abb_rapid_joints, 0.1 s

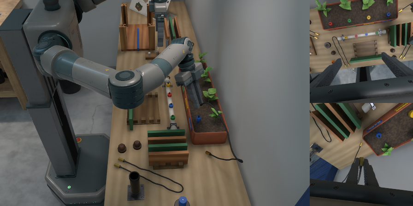R joints 102 47 -101 106 72 -92 105, 671 -343 268, 31 -32 -90, 72 70 0, 15. L joints 111 9 -81 92 -68 101 -93, 520 -57 437, 0 0 -100, 0 -100 0, 128. Torso joints 798. Base. Camera 438 -1171 1055, 4 73 -68, 100 -6 0
T_ROB_R: MoveAbsJ [101.9,46.6,-100.7,106.0,71.7,-92.5,104.7], vmax, fine, tool0;
T_ROB_R: g_MoveTo 14.8;
T_ROB_L: MoveAbsJ [111.1,8.6,-80.8,92.0,-68.4,100.9,-92.7], vmax, fine, tool0;
T_ROB_L: g_MoveTo 128.0;
Set_torso [798.3];
Set_base [0.0,0.0,0.0];

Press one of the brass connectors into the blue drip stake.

T_ROB_R: MoveAbsJ [100.4,44.0,-104.6,113.0,59.3,-91.3,108.5], vmax, fine, tool0;
T_ROB_R: g_MoveTo 0.0;
Set_base [-0.1,0.0,0.0];
